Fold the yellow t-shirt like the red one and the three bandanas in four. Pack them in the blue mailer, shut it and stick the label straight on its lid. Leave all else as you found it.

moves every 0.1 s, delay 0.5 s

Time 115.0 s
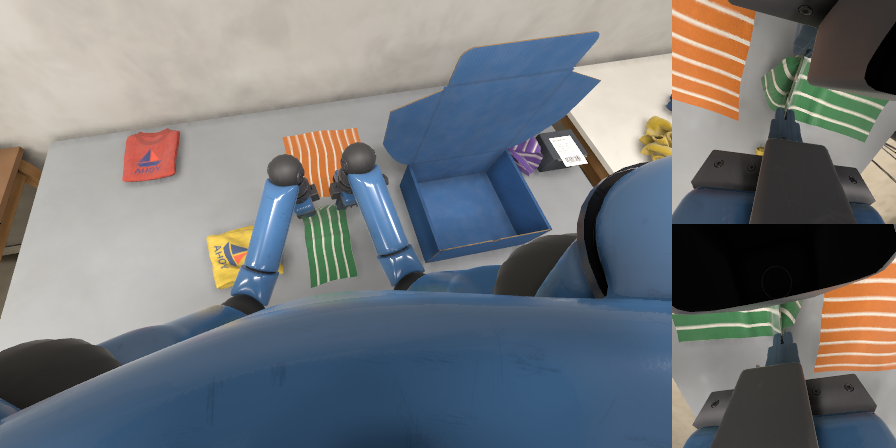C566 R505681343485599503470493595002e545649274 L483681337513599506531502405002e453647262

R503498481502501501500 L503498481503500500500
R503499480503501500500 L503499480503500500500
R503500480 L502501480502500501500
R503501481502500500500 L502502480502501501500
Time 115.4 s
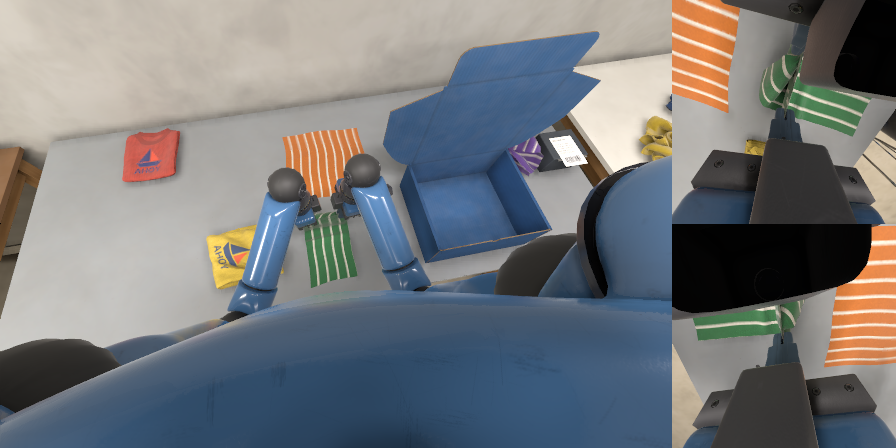C566 R506678335484599506471490595002e548651266 L484678329512599510530506405002e452649254

R503503481503500501500 L502502480503501501500
R503504480502501501500 L503504480503500501500
R503505481502501501500 L503505481502500501500
R503507482502501500500 L502506481502500501500
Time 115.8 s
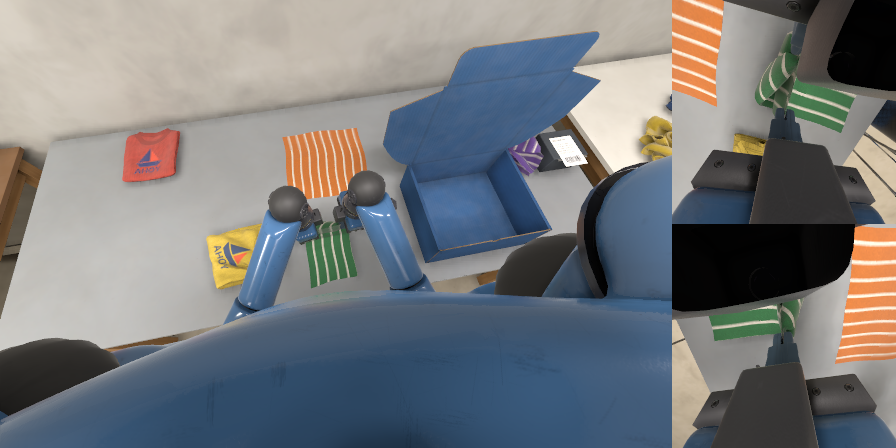C566 R507677327483598509472486595002e552651257 L485678321512598514530510405002e450651245

R503508482502500500500 L502508481503500501500
R503509482502500500500 L502510482
R503511483502501501500 L502511483502501500500
R503513485502501501500 L502512484502500501500
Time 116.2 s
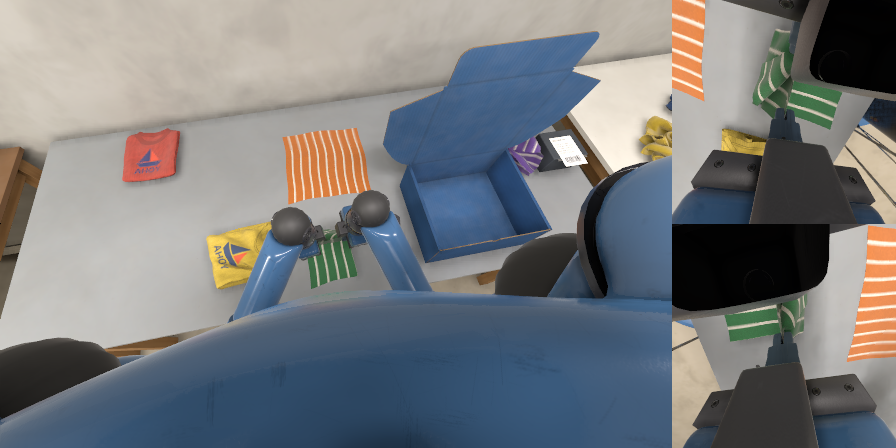C566 R509679318483598513473483595002e558650248 L486679311510598518529515406002e446651236

R503514486502500500500 L501514485502500501500
R502515487502500500500 L501516487502500500500
R502517489 L501517489502500500500
R502517492501501500500 L500517491
